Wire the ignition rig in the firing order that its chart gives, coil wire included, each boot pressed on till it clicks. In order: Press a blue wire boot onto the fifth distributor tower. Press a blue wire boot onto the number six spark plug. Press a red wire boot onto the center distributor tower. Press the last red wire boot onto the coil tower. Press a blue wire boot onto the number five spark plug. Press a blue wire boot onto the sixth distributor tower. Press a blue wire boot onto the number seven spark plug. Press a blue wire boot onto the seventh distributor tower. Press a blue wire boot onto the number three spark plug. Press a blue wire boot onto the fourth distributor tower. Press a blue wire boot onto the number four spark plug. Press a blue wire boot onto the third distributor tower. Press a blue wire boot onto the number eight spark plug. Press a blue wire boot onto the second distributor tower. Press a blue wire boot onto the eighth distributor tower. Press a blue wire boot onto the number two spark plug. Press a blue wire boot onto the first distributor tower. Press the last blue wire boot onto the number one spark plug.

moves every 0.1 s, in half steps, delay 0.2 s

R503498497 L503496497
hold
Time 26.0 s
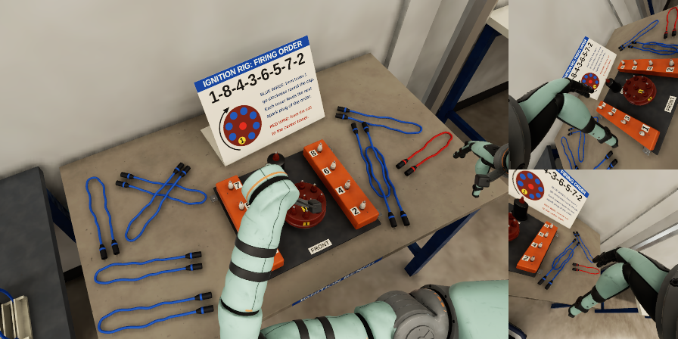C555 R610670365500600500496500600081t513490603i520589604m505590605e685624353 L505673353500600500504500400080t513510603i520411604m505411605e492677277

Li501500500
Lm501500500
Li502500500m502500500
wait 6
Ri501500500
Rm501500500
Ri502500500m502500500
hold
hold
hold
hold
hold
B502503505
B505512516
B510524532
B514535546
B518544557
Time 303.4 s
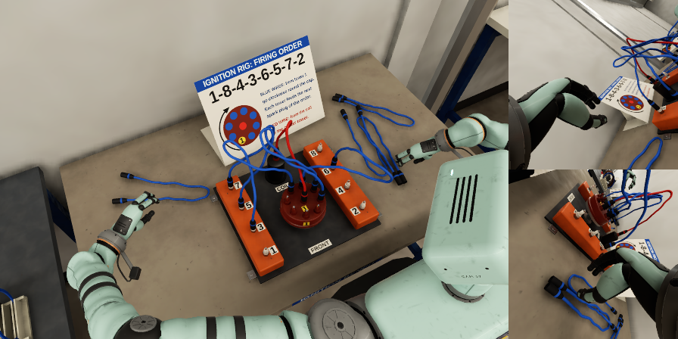C555 R611737419489597523401492488037t513514604i520564606m506564605e699682376 L432702362530566569471575441022t513478605i520443605m505443605e456656276

R477496485 L477498485501498502500 B500486500
R480498488 L477498488 B500487499
R480498488 L480496488 B500488499
R480498488 L481496487 B500488500
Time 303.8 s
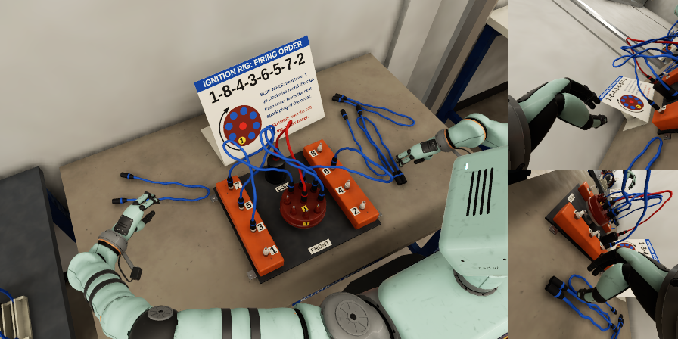C555 R611737419489597523401492488037t513514604i520564606m506564605e703684381 L432702362529566569471575441022t513478605i520443605m505443605e461658281

R480496488 L481496487 B500489500
R483496489 L484498490 B500489500
R484498490 L485498492 B500490500
R485498492 L487496490 B500491500
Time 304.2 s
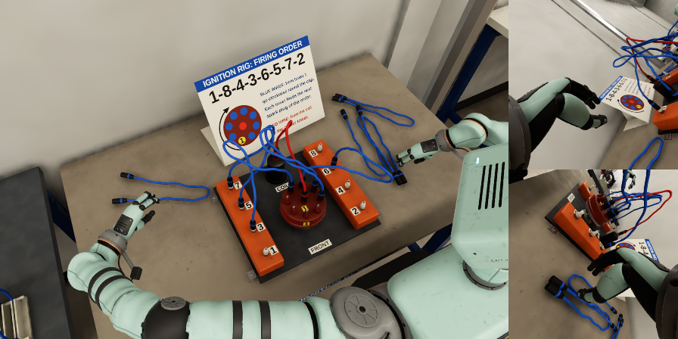C555 R611737419489597523401492488037t513514604i520564606m506564605e705687385 L432702362529566569471575441022t513478605i520443605m505443605e465660285

R488498492 L487496490 B500492500
R488496492 L488498492 B500493500
R489496493 L491498492 B500494500
R492496494 L492496494 B500494500
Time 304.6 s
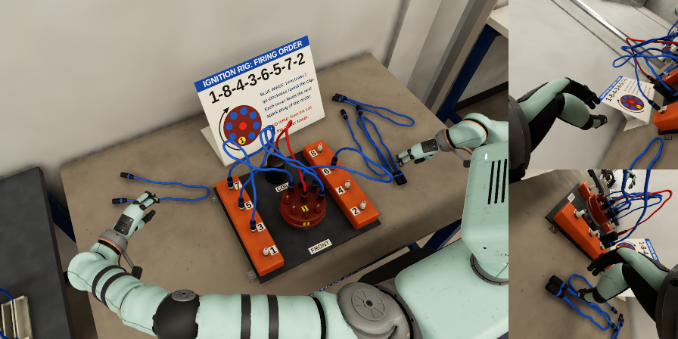C555 R611737419489597523401492488037t513514604i520564606m506564605e706689388 L432702362529566569471575441022t513478605i520443605m505443605e468662288

R495498494 L493496495 B500495500
R496498495 L497496497 B500496500
R496498495 L497496497
B500499500
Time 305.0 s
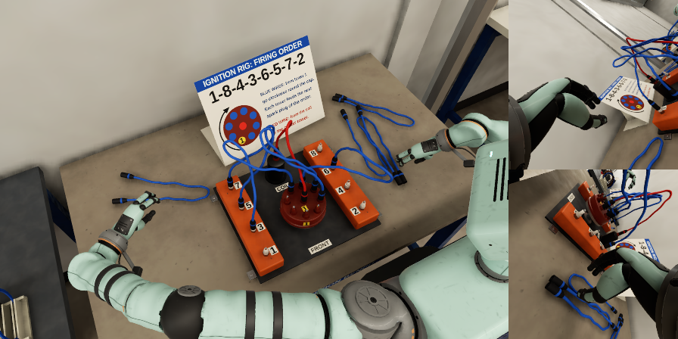C555 R611737419489597523401492488037t513514604i520564606m506564605e707690390 L432702363529566569471575441022t513478605i520443605m505443605e469663290

R497496497 L499498496
hold
hold
hold
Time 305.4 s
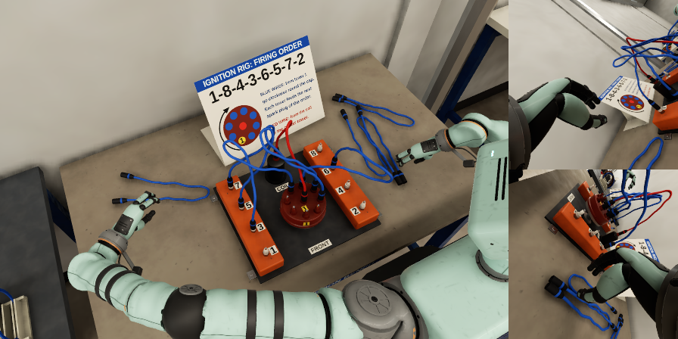C555 R611736419489597523401492488037t513514604i520564606m506564605e707691391 L432702362529566569471575441022t513478605i520443605m505443605e470663290

R502496499 L504494499
R502494499e500502503 Le500502500
Re501506504 L502494499e499508496
Re501508507 Le499512493
Re502510509 Le501514492
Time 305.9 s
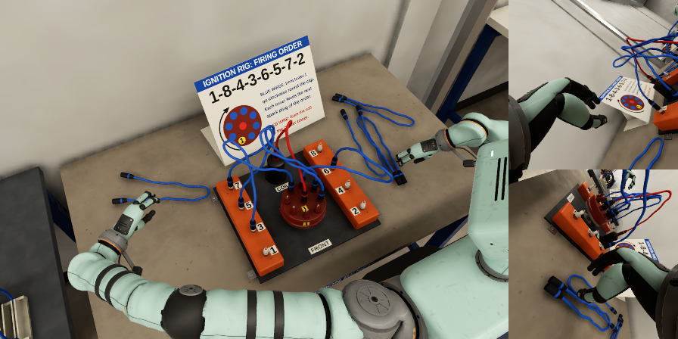C555 R611736419489597523401492488037t513514604i520564606m506564605e707691391 L432702362529566569471575441022t513478605i520443605m505443605e470664289

Re502510509 Le499516490
R503498500e501510507 L503496497e501516492
Re501508504 L503496497e499514496
R503498497
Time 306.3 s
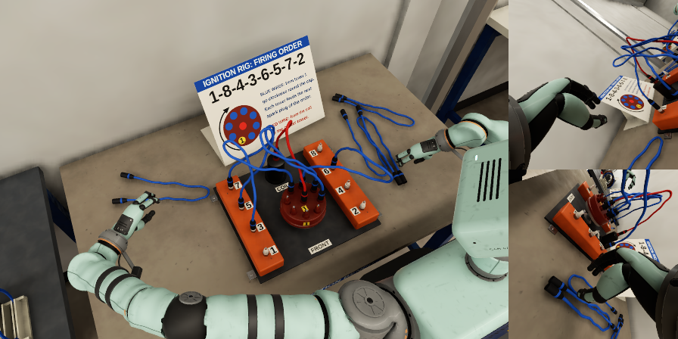C555 R611736419489597523401492488037t513514604i520564606m506564605e708693392 L432702363529566569471575440022t513478605i520443605m505443605e470667287

hold
hold
hold
hold
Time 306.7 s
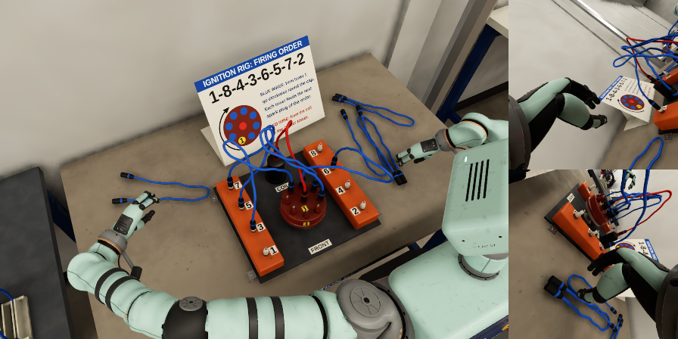C555 R611736419489597523401492488037t513514604i520564606m506564605e708693392 L432702362529566569471575441022t513478605i520443605m505443605e470668286

hold
R501488507501502502500t500505500i500496500m500496500
R500478521504504505500t500504500i500497500m500498500
R496490542505506506500t500502500
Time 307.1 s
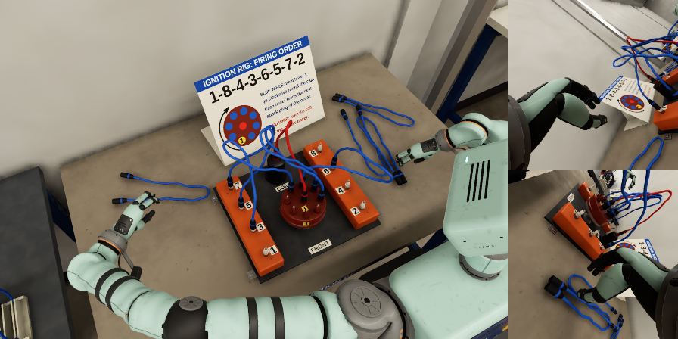C555 R611736420489597523401491488036t513515605i520563606m506563605e708693393 L432702363529566569471575441022t513478605i520443605m505443605e469668286

R492506562505506506500t500502500i500498500m500499500
R487514581507506505500t500506499i500496499m500497499
R483514592509504505500t500501500i500499500m500499500
R480512595509504505500m500499500
